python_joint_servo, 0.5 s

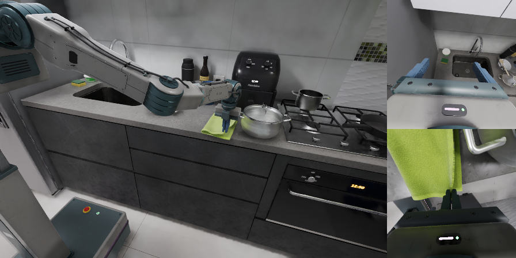R joints 4 66 62 67 -82 -17, 413 -789 945, 0 -1 -100, -16 -99 1, 3. L joints 34 137 125 118 -47 33, 424 391 1566, 82 0 -58, 0 -100 0, 110. Torso joints 874. Camera -368 -835 1411, 82 22 -52, 28 -96 3
right.servo_j([0.064, 1.156, 1.077, 1.166, -1.431, -0.291])
right.gripper.move(0.003)
left.servo_j([0.585, 2.386, 2.183, 2.063, -0.815, 0.573])
left.gripper.move(0.110)
torso.move(0.874)

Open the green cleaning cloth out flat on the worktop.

right.servo_j([0.058, 1.134, 1.041, 1.163, -1.404, -0.315])
right.gripper.move(0.000)
left.servo_j([0.586, 2.385, 2.184, 2.063, -0.817, 0.574])
